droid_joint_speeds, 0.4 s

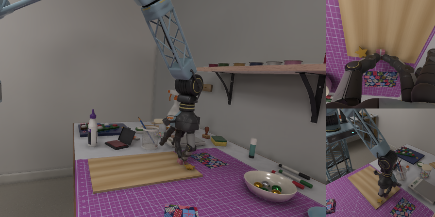R joints 19 54 21 91 -27 40 -74, 787 -58 48, 0 0 -100, 1 100 0, 4, tips 0 -13 176, 30 123 159, 0 15 178, -30 120 161. Torso joints 519. Camera 329 -695 344, 48 86 -15, 88 -48 7

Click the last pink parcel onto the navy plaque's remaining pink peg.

[0.01, -0.04, 0.01, 0.02, 0.01, 0.02, 0.00, 1.00, 0.000, 0.002, -0.003, 0.000, -0.019, 0.014, 0.000, -0.004, -0.003, 0.000, -0.025, 0.020, 0.000]
